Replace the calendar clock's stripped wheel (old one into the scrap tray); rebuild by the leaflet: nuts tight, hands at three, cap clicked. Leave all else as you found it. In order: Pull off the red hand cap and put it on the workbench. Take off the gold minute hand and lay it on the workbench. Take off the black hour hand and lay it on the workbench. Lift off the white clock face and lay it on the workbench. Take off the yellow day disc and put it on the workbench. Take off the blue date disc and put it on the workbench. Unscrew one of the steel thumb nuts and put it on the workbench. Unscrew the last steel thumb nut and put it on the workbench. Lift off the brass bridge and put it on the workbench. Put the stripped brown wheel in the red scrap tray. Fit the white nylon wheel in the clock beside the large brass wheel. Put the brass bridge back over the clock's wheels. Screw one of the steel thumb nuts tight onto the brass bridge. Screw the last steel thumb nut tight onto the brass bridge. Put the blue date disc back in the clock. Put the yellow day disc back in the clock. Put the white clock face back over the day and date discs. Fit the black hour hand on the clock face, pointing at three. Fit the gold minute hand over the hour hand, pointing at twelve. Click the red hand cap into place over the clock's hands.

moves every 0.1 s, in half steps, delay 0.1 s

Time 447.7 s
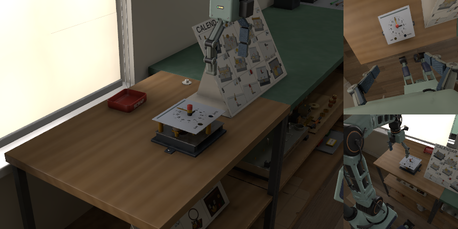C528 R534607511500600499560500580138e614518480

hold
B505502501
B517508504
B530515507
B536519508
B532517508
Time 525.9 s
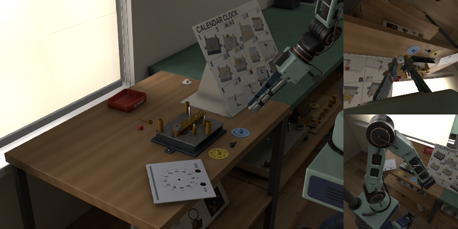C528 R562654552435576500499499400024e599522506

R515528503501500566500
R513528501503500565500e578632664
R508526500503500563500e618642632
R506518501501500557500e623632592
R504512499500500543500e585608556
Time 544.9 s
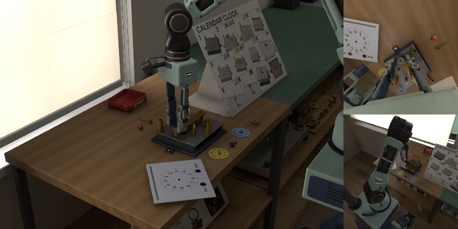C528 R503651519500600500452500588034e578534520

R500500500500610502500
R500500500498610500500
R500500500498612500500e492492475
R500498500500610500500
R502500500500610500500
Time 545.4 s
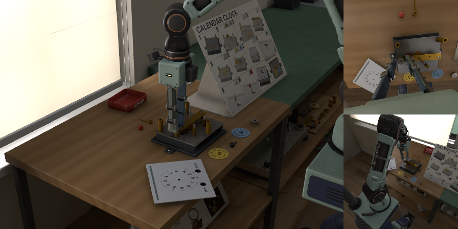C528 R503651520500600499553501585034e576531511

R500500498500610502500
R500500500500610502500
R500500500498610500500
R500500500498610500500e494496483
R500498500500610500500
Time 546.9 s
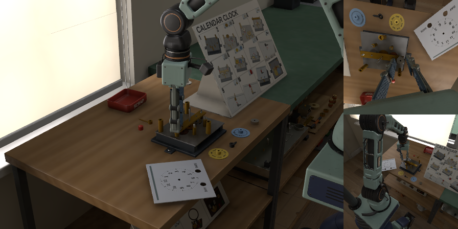C528 R503651519500600500475500403034e569528492

R500500498500544500500e459516415
R500500500500544500500e455526408
R499498502500534500466e464526426
R499498502500518500500
hold
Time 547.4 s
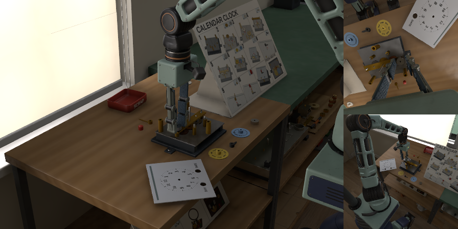C528 R503651519500600500440499420034e559533471

hold
hold
hold
hold
hold
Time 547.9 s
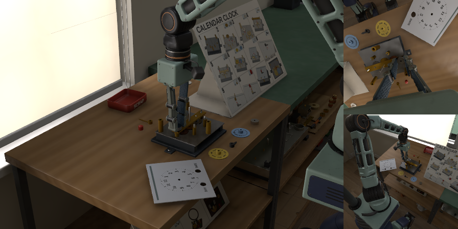C528 R503651520500600499438499422024e559533470

R500500498502466500500e496504491
R500500498502430500500
R500500498502406500500
R500500498500394500500
R498500499500388500500
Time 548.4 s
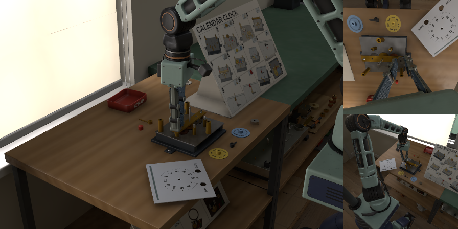C528 R503651520500600500477500403023e559533472

R498500499500388500500
R498500499500386500500
R497500497500386500500
R499500496500388500500
R499500496500386500500
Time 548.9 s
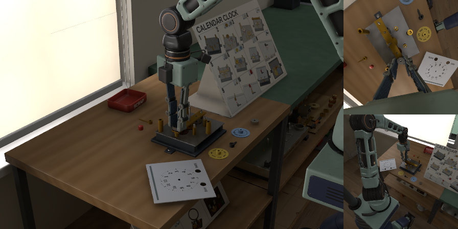C528 R503651520500600500573500432023e563530479

R499500496500386500500
R499500496500386500500
R500500498500388500500
R500500498500386498500
R500498498500386498500
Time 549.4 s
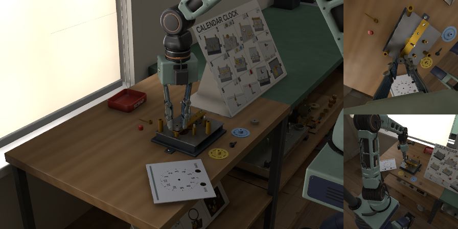C528 R503651520499600501595500530023e567529486

R500498498500386498500
R500498498500388498500
R500498498502388500500
R500498498502388500500
R500498498502390500500
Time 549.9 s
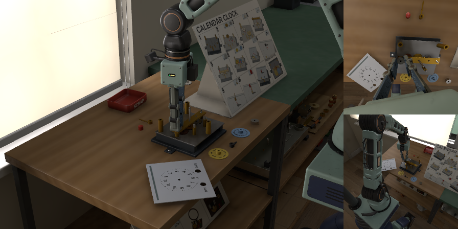C528 R503651520500600500519500598023e569528492

R500498498502388500500
R500500500502390500500
R500500500502388500500
R500500500500388500500
R500500500500388500500
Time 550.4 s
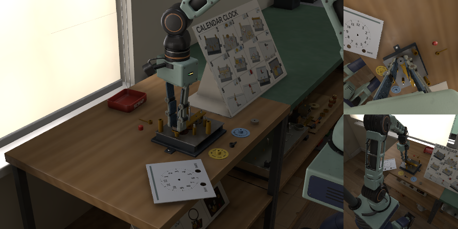C528 R503651519500600500424500565023e571528498

R500500500500388500500
R498500500502390500500
R498500500502390500500
R498500500501388498500
R498500500500388498500
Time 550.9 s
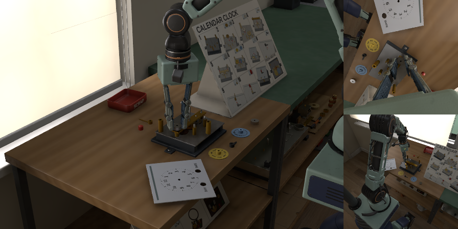C528 R503651519499600500406499466023e574529504

R498500500500388500500
R498500500500394500500
R498500500500412500500e512512540
R498500500500436500510e517520555
R498500500500466500500e513516544
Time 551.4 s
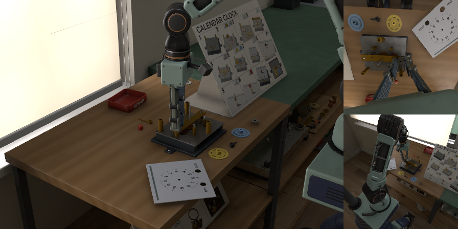C528 R503651519500600500477500403023e576531513

hold
hold
hold
hold
R500500500500534502500e504504507
R500500500500568502500
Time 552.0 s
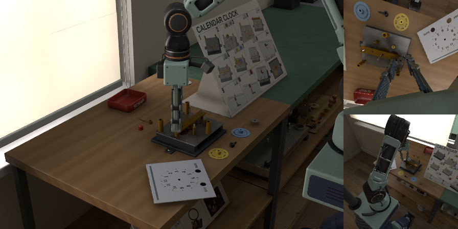C528 R503651519500600500491500400034e578533518

R500500500500592500500
R500500498500604500500
R500500500500608500500
R500500502499610502500e489488462
R498498500499612502500
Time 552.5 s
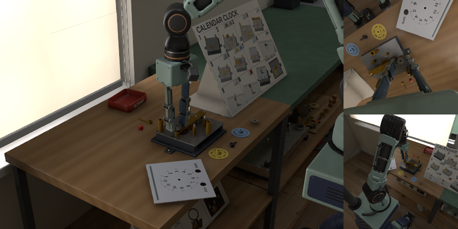C528 R503651519500600500419500441034e576532513

R500498498500610500500
R500500500500610500500
R500500500500612500500
R502500500500612500500
R500500500500612500500
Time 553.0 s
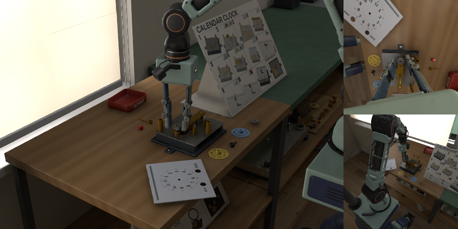C528 R503651519500600500409500542034e574529505

R500500500499610502500
R500500500499610502500
R502500500500612500500
R500500500500610500500
R500498500500610500500
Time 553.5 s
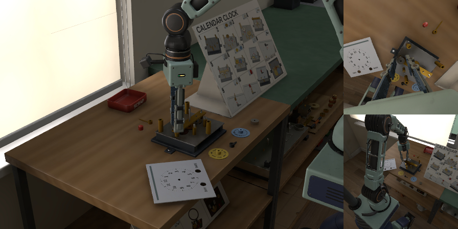C528 R503651519500600500493500600034e571528498

R500500500498610500500
R500500500498610500500
R500500500500610500500
R500500500500610500500
R500500498500612500500
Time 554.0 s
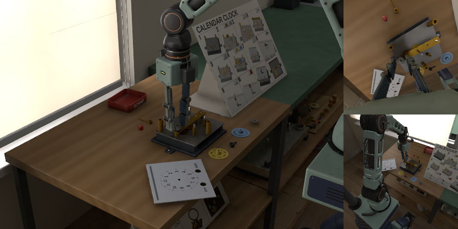C528 R503651520500600500583500556034e569528493

R500500500500612500500
R500500500500612502500
R500500500500610502500
R500500500498610500500
R500500500498610500500
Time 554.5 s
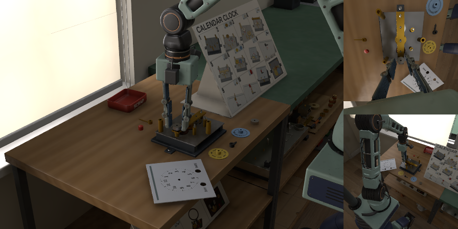C528 R503650519500600500589500455034e567528487

R500500500500612500500
R501500498500612500500
R500502500500612500500
R500502500500610500500
R500500500500606500500e484508467
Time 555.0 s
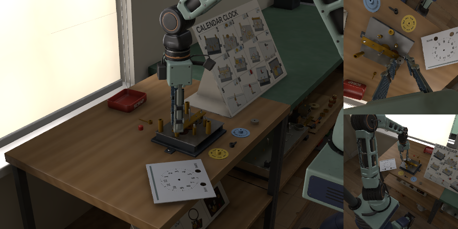C528 R503651519500600500504500400034e564530481

R502500500500586500500e480512458
R500500500500562500466e473518449
R500500500500534500500e481516461
R500500498500512500500
R500500500
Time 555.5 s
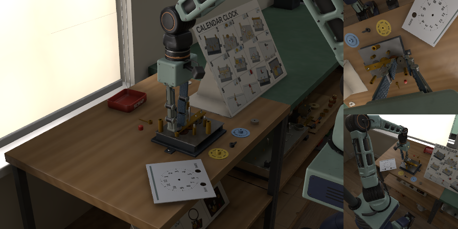C528 R503651519500600500439500421027e559533470

hold
hold
hold
hold
R500500498500466500500e496502493
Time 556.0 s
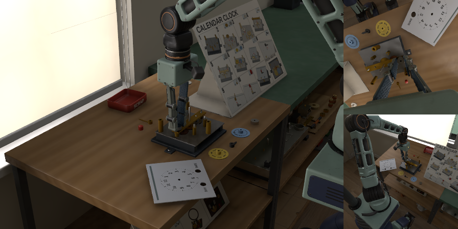C528 R503651520500600500438500422024e559533470

R500500498500430500500
R500500498500408500500
R500500498500394500500
R498500499500390500500
R498500499500386500500
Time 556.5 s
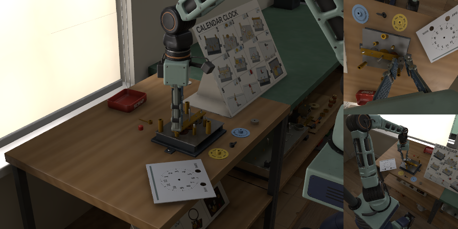C528 R503651520500600500497500400024e560532473

R497500497500386500500
R497500497500388500500
R499500496500386502500
R499500496500386502500
R499500496500388500500
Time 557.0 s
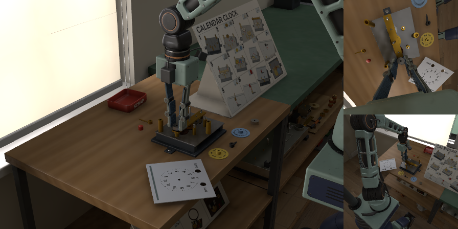C528 R503651520500600500586500449024e564529481

R499500496500388500500
R499500496500388500500
R500500498500388500500
R500500498500386498500
R500500498500386498500
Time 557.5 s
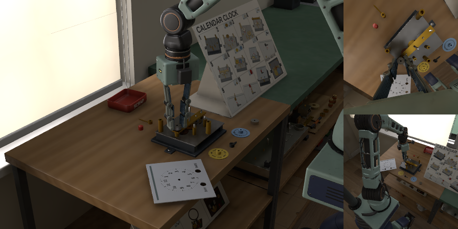C528 R503651520499600500587500549024e567528487

R500500498500390498500
R500500498500390500500
R500500498502388500500
R500500498502388500500
R500500498502388500500
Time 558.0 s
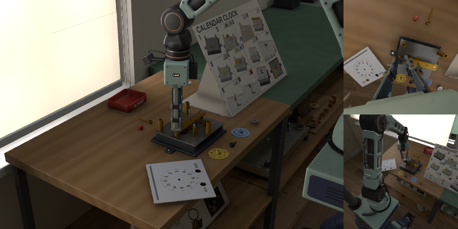C528 R503651520499600500499500600024e569528493

R500500500502388500500
R500500500502388500500
R500500500502388500500
R500500500502390500500
R500500500502390500500
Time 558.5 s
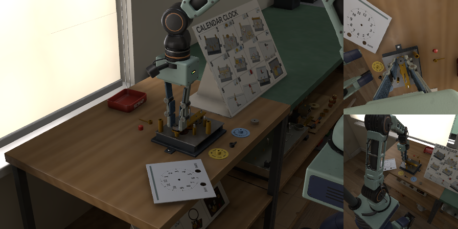C528 R503650519500600500412500548024e572528499

R498500500500390500500
R498500500500388500500
R498500500500388500500
R498500500502388500500
R498500500502388500500
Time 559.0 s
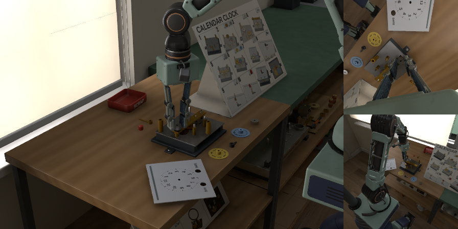C528 R503650519500600500415499447024e574529506

R498500500501392498500
R498500500500412498500e510514543
R498502500500438500510e518522559
R498500500500466500500
Re505508519
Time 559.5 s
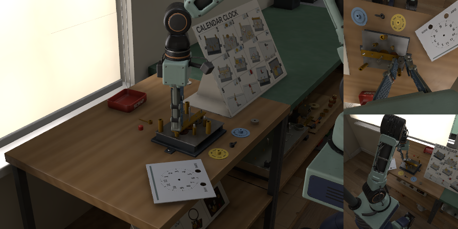C528 R503650519500600500486500401025e578532516

hold
hold
hold
hold
R500500500500532502500e503504505
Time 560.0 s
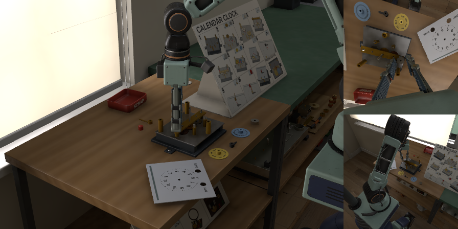C528 R503650519500600500491500400034e578533518

R500500500500568502500
R500500500500592500500
R500500498498604500500
R500500500498610500500
R500500502500612500500
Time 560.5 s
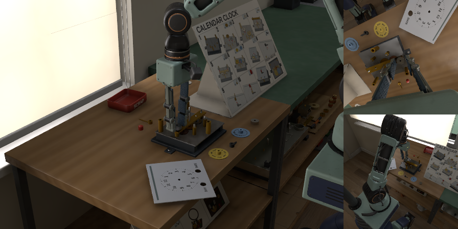C528 R503650519500600499426499433034e577532515

R498498500500610502500
R500498500500612502500
R502500500500612500500
R500500500500610500500
R500500500498610500500
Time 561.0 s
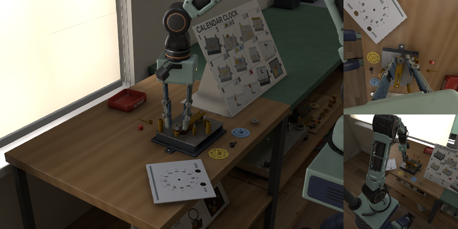C528 R503650519500600500405500532034e575530507

R500500500498612500500
R500500500500610500500
R500500500500610500500
R500500500500612500500
R500500500500610500500
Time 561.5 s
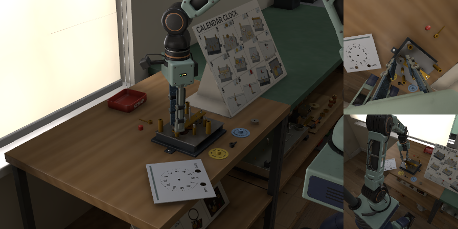C528 R503650520500600500482500598034e572529500

R500500498500610502500
R500500500500612502500
R500500500498612500500
R500500500498610500500
R500500500500610500500
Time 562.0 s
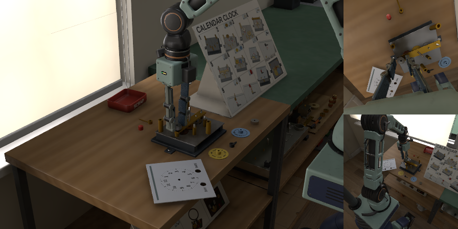C528 R503650520500600500577500564034e570528494

R500500500500610500500
R500500500500612500500
R502500500500612502500
R500500498499612502500
R500500500498610500500
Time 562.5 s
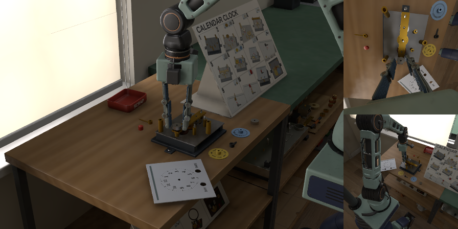C528 R503650519500600500594500465034e568528489

R500500500500610500500
R500500500500610500500
R502500500500612500500
R500502500500612500500
R500500498500612500500
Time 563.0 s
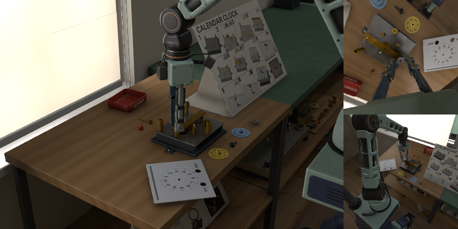C528 R503650520500600500515500401034e565529483

R500500500498606500500e481508463
R500500500500584500500e477514454
R500502498500562500466e472520445
R500500500500534500500e480518458
R500500500500512500500
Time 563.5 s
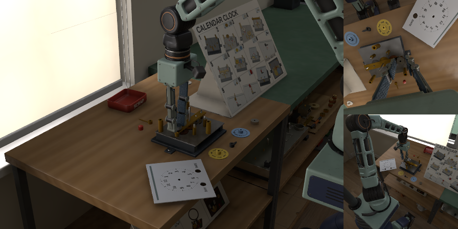C528 R503650519500600500440500420029e560532472

hold
hold
hold
hold
hold
R500500498500464500500e497502495
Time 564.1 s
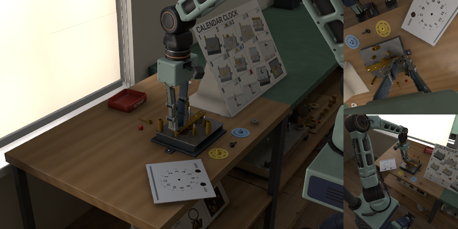C528 R503650520500600500438500422022e559533470

R500500498500426500500
R498500499500402500500
R498500499500390500500
R498500499500384500500
R498500499500382500500
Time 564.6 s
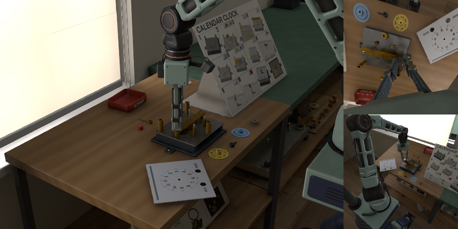C528 R503650520500600500500500400022e560532473

R497500497500382502500
R497500497500382502500
R497500497500382500500
R499500496500382500500
R499500496500382500500
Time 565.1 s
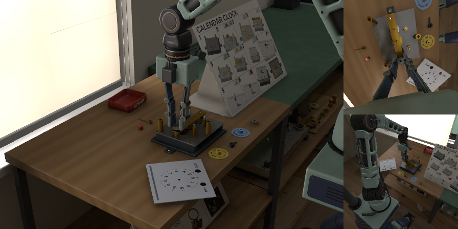C528 R503650520500600500589500455022e564530481

R499498496500380500500
R499498496500382500500
R499498496500382500500
R499498496500380500500
R500498498500382500500
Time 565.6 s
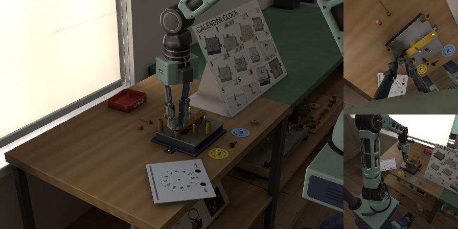C528 R503650520500600500580500560022e567528488

R500498498502382500500
R500498498502382500500
R500498498502382500500
R500498498502382500500
R500498500502384500500
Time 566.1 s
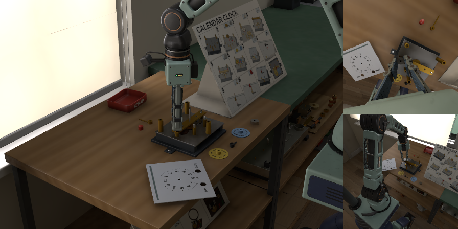C528 R503650520500600500482500598022e570528494

R500500500502382500500
R500500500502384500500
R500500500502384500500
R500500500502384500500
R500500500502382500500
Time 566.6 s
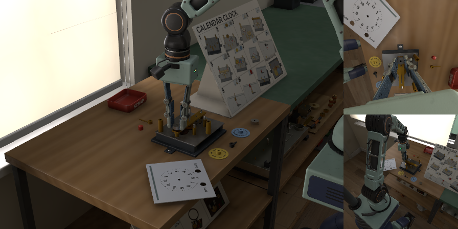C528 R503650519500600500404500528022e572528500

R500500500500384500500
R499500502500386500500
R499500502500384500500
R498500500502388500500
R498500500502408500500
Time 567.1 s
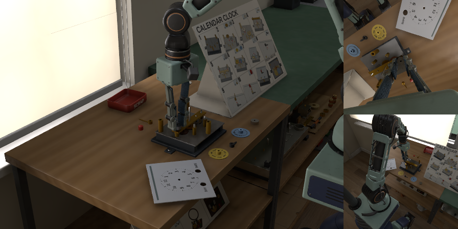C528 R503650519500600500432500426022e575530507

R498500500500434500500e509508529
R498496500500466500500
R498492500e508502515
R498494500500498500500
hold
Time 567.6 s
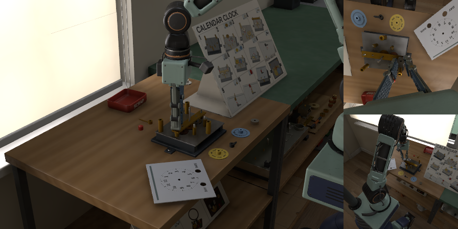C528 R503649519500600500478500402022e577531513

hold
R498490500
R498482499500502502500e511498502
R490480494500506500500e508502508
R484482492500516500500
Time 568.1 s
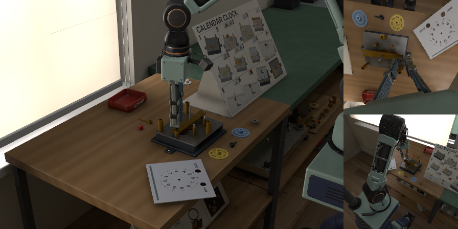C528 R503647519500600500478500402022e578531513

R482490492500546500500
R488496493500578500500
R488498495499596502500
R488498493499600502500
R486498493500602500500
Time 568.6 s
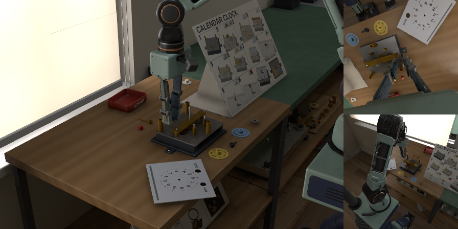C528 R499645517500600500431500427022e576531510

R484498492500604500500
R484498492500604502500
R484498492500604502500
R481498490499604502500
R481500490498602500500
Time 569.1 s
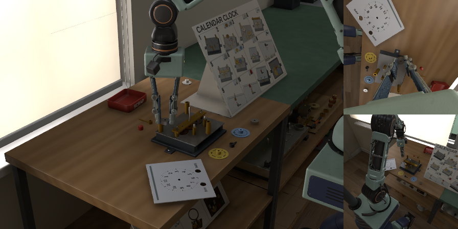C528 R495644515500600500402500518022e571530503

R481502490500604500500
R481504490500604500500
R484506492499602502500
R484506494499604502500
R486508493500604500500
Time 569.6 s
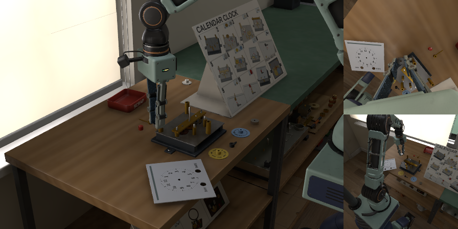C528 R490645512500600500460500592022e565531498

R486510493500604500500
R488512493500600502500
R488514495499588502500
R486530493498554500500
R486546493500520500500
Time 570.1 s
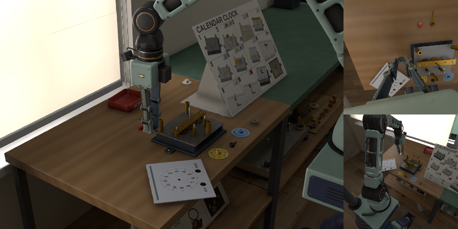C528 R486648511500600500550500586022e560533492

R488560495
R495560495
R498548499
R500532500
R500516500
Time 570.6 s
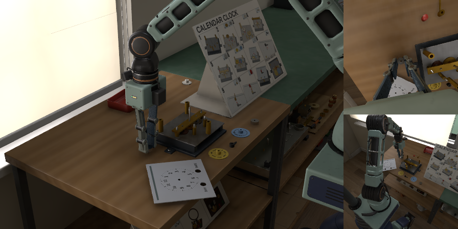C528 R484662509500600500558500582022e553539493

hold
hold
R500500500500502500512
hold
hold
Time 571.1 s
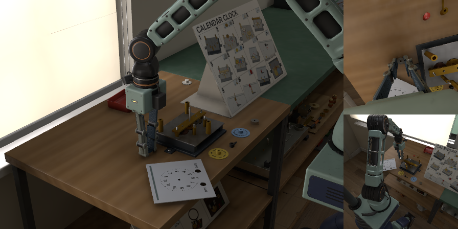C528 R484664509500600500558500581025e552540493

hold
hold
hold
R500488500
R500470500
R500440500
